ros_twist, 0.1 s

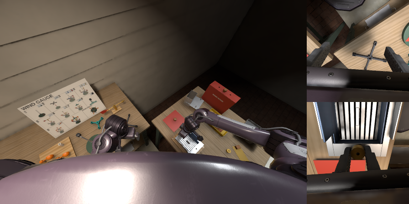R 343 -211 72, 0 0 -100, -71 70 0, 27. L 269 148 234, 0 0 -100, 0 100 0, 110. Base. Camera 123 0 843, 54 1 -84, 1 -100 0

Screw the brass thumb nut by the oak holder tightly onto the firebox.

right_twist: {linear: {x: 0.000, y: 0.000, z: 0.000}, angular: {x: 0.00, y: 0.00, z: -2.25}}
right_gripper: {position: 0.016}
left_twist: {linear: {x: 0.000, y: 0.000, z: 0.000}, angular: {x: 0.00, y: 0.00, z: 0.00}}
left_gripper: {position: 0.110}
cmd_vel: {linear: {x: 0.000, y: 0.000}, angular: {z: 0.00}}
